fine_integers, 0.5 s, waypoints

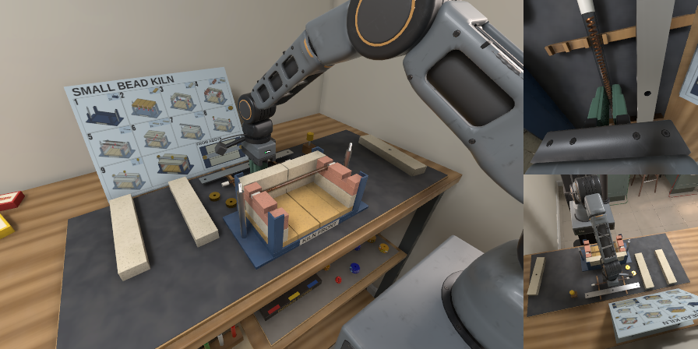R 594 76 32, 0 0 -100, 100 -1 0, 10. Base. Camera 109 361 410, 70 -43 -57, -53 -85 -1
59383,7607,3184,22283,22123,-12,984,0,0,0

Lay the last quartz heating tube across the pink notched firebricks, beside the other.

59191,7528,8192,22282,22116,13,731,3,0,1
